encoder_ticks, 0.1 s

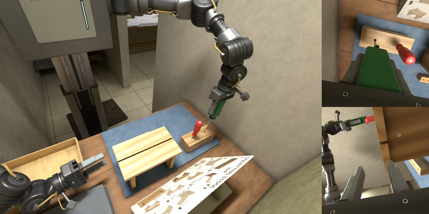R joints 43 25 -69 55 -39 57 -72, 519 -67 169, -3 100 0, 0 0 -100, 42. L joints 97 39 -125 62 -64 18 -69, 612 461 255, 1 0 -100, -9 -100 0, 42. Torso joints 915. Base. Camera 850 -86 723, -56 48 -68, 58 81 9
2533,2335,1259,2671,1604,2701,1225,42,3151,2490,630,2757,1318,2256,1261,42,915,0,0,2048

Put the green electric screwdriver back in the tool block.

2533,2334,1258,2670,1605,2702,1225,42,3137,2487,631,2749,1329,2254,1260,32,915,0,0,2048
